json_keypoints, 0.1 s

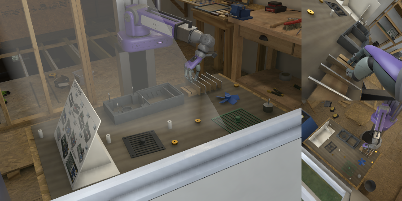R 549 178 84, 0 0 -100, 18 -98 0, 14, tips 15 33 122, 24 62 123, 6 62 123, -9 31 78, -18 32 70. Base. Camera 2099 -446 870, -85 20 -48, 27 96 -7
{"arm": {"points": [549.6, 177.4, 204.0, 545.9, 194.6, 84.1, 552.3, 160.7, 84.0], "thumb": [15.1, 32.8, 121.7], "index": [23.8, 62.1, 122.8], "middle": [6.3, 62.5, 122.9], "ring": [-8.5, 31.4, 78.3], "little": [-17.9, 32.0, 70.2]}, "base": [0.0, 0.0, 0.000]}

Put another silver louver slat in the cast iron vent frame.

{"arm": {"points": [549.4, 177.5, 199.3, 545.6, 194.9, 79.3, 552.1, 160.8, 79.2], "thumb": [15.2, 32.7, 121.7], "index": [24.0, 62.2, 122.9], "middle": [6.3, 62.6, 122.9], "ring": [-8.3, 30.6, 77.8], "little": [-17.7, 32.3, 71.0]}}
